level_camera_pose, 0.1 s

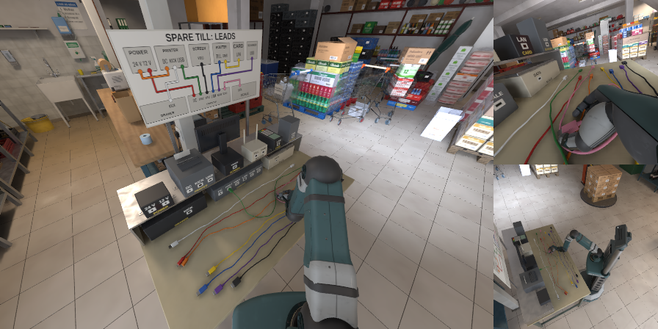R 207 756 646, -47 59 66, 81 -1 59, 25, tips 17 17 124, 15 72 125, 6 43 73. Base. Head -3 39. Camera 770, 0 63 77, 100 0 0
R552689412453559566581499559025t500500500i500500500m500500500 B500500500 E500500

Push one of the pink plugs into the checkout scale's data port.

R552685412453559566581499559024t497502500i500498500
